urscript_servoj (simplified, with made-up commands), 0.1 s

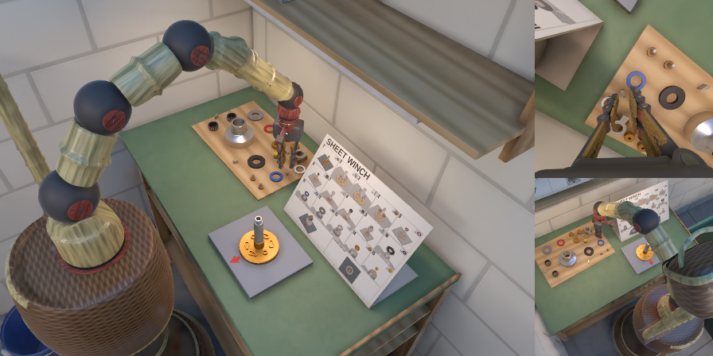R joints -11 36 26 74 0 43 -32, 690 131 74, 1 0 -100, -69 73 0, 21. Torso joints 227. Base. Camera 128 -777 1104, 33 61 -72, 88 -47 0
servoj([-0.1944, 0.6299, 0.4582, 1.2900, -0.0006, 0.7524, -0.5601])
rq_move(214)
set_torso([0.227])
set_base([0.000, 0.000, 0.0000])

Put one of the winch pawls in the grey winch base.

servoj([-0.1923, 0.6258, 0.4608, 1.2931, 0.0005, 0.7480, -0.2015])
